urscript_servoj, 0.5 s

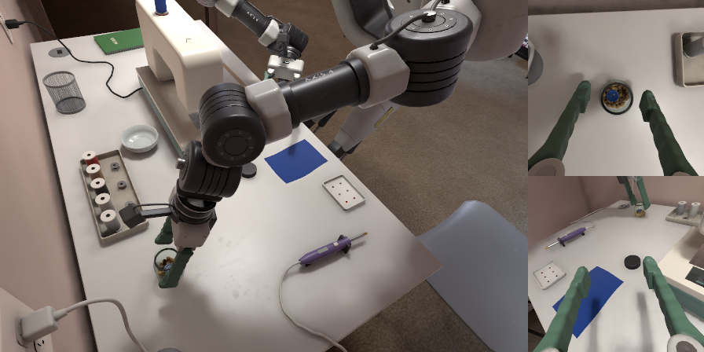R joints 100 1 -141 121 83 -59 -149, 428 123 122, 63 70 -34, 74 -67 0, 81. L joints 116 29 -101 47 -54 3 97, 826 376 62, 36 -9 -93, -23 -97 0, 76. Torso joints 365. Camera 845 675 619, -39 -53 -75, -86 51 9
servoj([1.7431, 0.0187, -2.4626, 2.1154, 1.4480, -1.0327, -2.6036]) # right
rq_move(88) # right
servoj([2.0314, 0.5099, -1.7577, 0.8205, -0.9449, 0.0476, 1.6946]) # left
rq_move(99) # left
set_torso([0.365])

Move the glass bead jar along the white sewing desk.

servoj([2.0020, 0.5076, -1.7544, 0.8100, -0.9179, 0.0401, 1.6860]) # left
